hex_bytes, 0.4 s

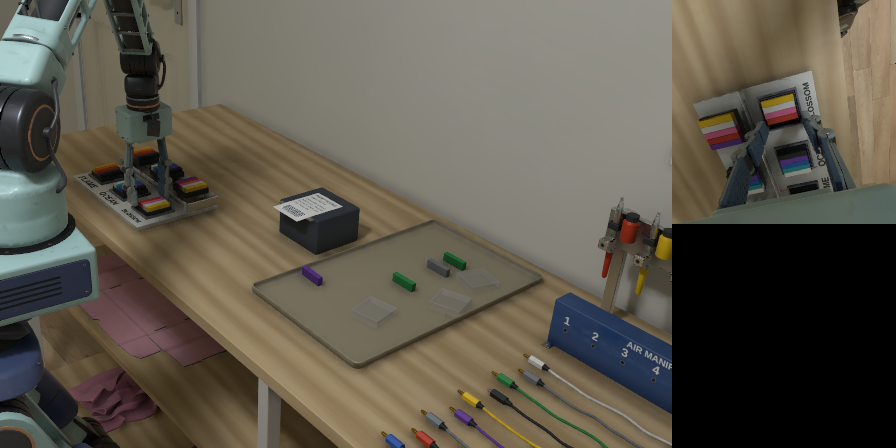R -347 724 1542, 0 100 0, -76 0 -64, 57. Base. Camera 1533, 3 45 89, 100 -6 0

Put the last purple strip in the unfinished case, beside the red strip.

8097F67677FF80081D903800800800
